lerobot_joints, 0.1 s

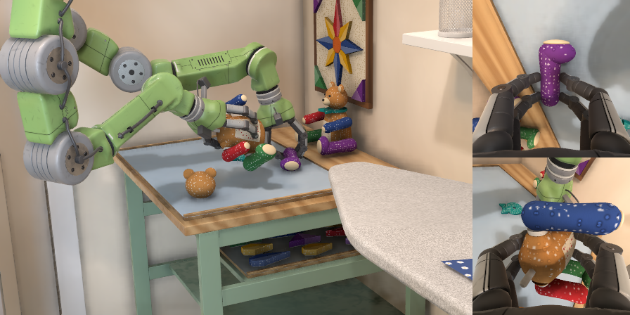R joints -35 -17 13 112 150 59 -117, 507 38 131, 79 32 -52, 55 -74 39, 64, tips 20 -39 146, 18 41 147, -18 42 146, -18 -41 147. L joints -8 26 16 53 151 93 140, 673 122 35, 30 -3 -95, -90 33 -29, 26, tips 19 19 146, 18 -23 146, -18 -22 146, -18 19 145. Torso joints 729. Base. Camera -137 -1600 577, 35 90 -28, 93 -37 -4
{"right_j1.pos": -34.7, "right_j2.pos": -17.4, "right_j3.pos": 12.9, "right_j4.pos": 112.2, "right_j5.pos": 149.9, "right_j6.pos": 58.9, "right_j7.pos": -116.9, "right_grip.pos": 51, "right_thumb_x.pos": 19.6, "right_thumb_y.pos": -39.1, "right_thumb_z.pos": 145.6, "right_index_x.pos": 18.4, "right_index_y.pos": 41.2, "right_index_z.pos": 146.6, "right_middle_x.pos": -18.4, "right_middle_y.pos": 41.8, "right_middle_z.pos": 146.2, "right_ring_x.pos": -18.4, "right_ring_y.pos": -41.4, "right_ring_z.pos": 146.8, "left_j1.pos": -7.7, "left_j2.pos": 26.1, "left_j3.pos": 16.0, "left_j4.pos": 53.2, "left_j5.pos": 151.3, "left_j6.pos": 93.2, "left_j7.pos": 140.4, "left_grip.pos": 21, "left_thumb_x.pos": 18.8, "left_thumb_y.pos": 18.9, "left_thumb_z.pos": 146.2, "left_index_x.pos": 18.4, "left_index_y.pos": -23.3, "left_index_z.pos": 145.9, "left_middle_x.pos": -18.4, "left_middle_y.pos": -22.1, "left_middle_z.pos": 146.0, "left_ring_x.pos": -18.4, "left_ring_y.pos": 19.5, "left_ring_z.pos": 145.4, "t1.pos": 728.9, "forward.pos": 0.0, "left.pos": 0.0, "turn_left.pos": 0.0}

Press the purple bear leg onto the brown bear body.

{"right_j1.pos": -34.8, "right_j2.pos": -17.5, "right_j3.pos": 12.9, "right_j4.pos": 112.3, "right_j5.pos": 149.7, "right_j6.pos": 58.9, "right_j7.pos": -116.9, "right_grip.pos": 39, "right_thumb_x.pos": 18.7, "right_thumb_y.pos": -5.5, "right_thumb_z.pos": 135.6, "right_index_x.pos": 18.4, "right_index_y.pos": -8.9, "right_index_z.pos": 127.5, "right_middle_x.pos": -18.4, "right_middle_y.pos": -7.3, "right_middle_z.pos": 129.2, "right_ring_x.pos": -18.4, "right_ring_y.pos": 9.5, "right_ring_z.pos": 127.8, "left_j1.pos": -7.7, "left_j2.pos": 26.0, "left_j3.pos": 16.1, "left_j4.pos": 53.3, "left_j5.pos": 151.2, "left_j6.pos": 93.3, "left_j7.pos": 140.4, "left_grip.pos": 8, "left_thumb_x.pos": 18.6, "left_thumb_y.pos": -13.3, "left_thumb_z.pos": 128.0, "left_index_x.pos": 18.4, "left_index_y.pos": 21.9, "left_index_z.pos": 118.5, "left_middle_x.pos": -18.4, "left_middle_y.pos": 23.6, "left_middle_z.pos": 117.1, "left_ring_x.pos": -18.4, "left_ring_y.pos": -22.9, "left_ring_z.pos": 120.1, "t1.pos": 728.9, "forward.pos": 0.1, "left.pos": 0.0, "turn_left.pos": 0.0}
